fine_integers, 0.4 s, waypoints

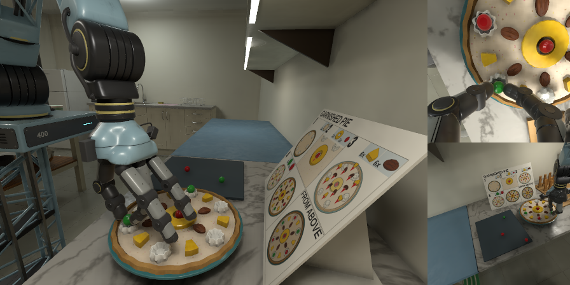R 541 -287 79, 3 -2 -100, 94 -35 3, 13, tips 0 -20 176, 30 118 162, 0 17 178, -30 118 162. Camera 714 -603 305, -4 97 -25, 100 5 3
54144,-28689,7937,25538,17797,210,1320,0,-1953,17596,3034,11814,16242,0,1697,17811,-3034,11815,16186

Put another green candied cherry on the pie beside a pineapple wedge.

54199,-28664,7743,25522,17791,226,1045,0,-1787,17530,3034,11806,16250,0,1597,17811,-3034,11782,16211
